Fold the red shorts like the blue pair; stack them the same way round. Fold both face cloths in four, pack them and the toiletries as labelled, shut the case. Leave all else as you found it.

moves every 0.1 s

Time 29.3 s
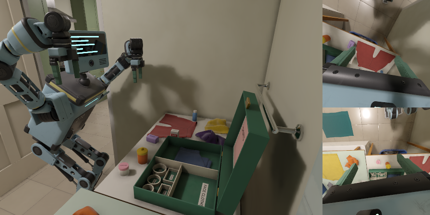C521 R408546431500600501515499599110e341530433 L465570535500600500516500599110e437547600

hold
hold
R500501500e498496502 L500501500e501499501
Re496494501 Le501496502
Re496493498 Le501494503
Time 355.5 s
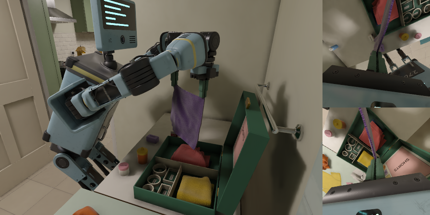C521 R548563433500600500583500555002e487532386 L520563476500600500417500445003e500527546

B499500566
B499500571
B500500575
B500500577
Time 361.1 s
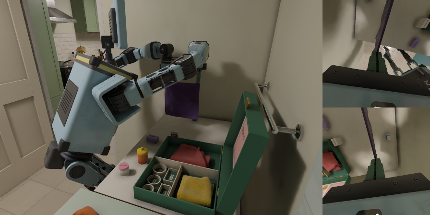C521 R562574537500600500534500594002e532538467 L512579555500600500466500406003e447536594

R507508507 L506510508
R505504504 L504507505
hold
hold
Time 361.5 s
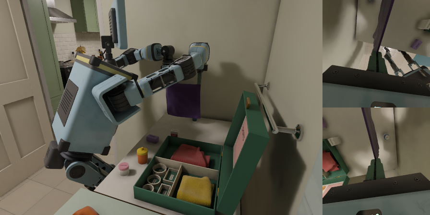C521 R563576538500600500534500594002e531540470 L513581557500600500466500406003e447538595

hold
R500500500
hold
hold
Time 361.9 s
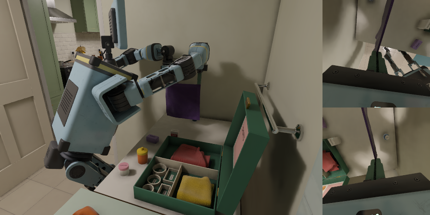C521 R563576538500600500534500594002e531540470 L513581557500600500466500406003e447538595

hold
hold
hold
hold
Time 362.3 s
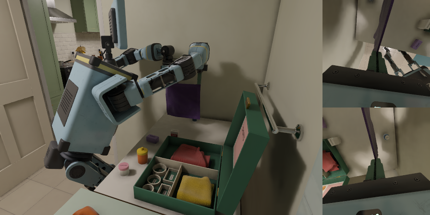C521 R563576538500600500534500594002e531540470 L513581557500600500466500406003e447538595

R500500500
hold
hold
hold
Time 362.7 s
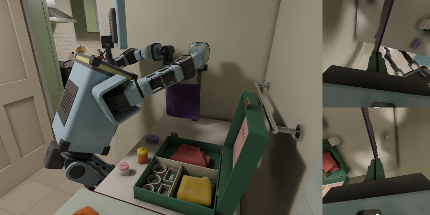C521 R563576538500600500534500594002e531540470 L513581557500600500466500406003e447538595

hold
hold
hold
hold
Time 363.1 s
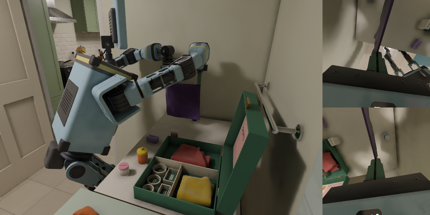C521 R563576538500600500534500594002e532540470 L513581557500600500466500406003e447538595

hold
hold
hold
hold
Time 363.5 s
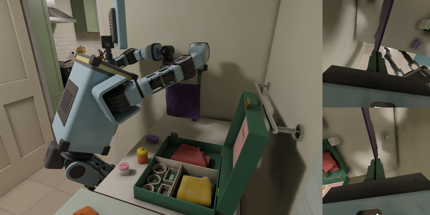C521 R563576538500600500534500594002e532540470 L513581557500600500466500406003e447538595

hold
hold
hold
R498510495 L498510495
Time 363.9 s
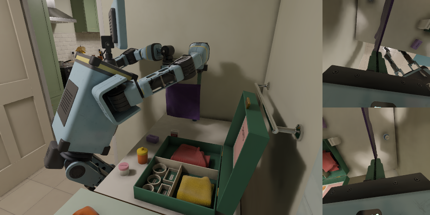C521 R563576538500600500534500594002e531540470 L513582557500600500466500406003e447538595

R496520490 L496519490
R496523487 L496521487
R495519486 L495518486
R494516484 L494515485
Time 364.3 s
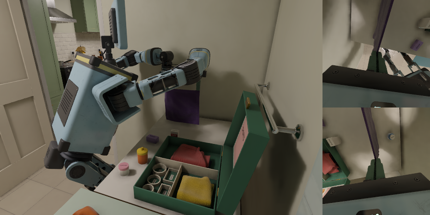C521 R561586532501600500534500594002e535543461 L511591551500600500466500406003e448541595

R493513483 L493512484
R493511481 L493510481
R493509480 L493510480
R492510480500500501500e502500478 L493510481
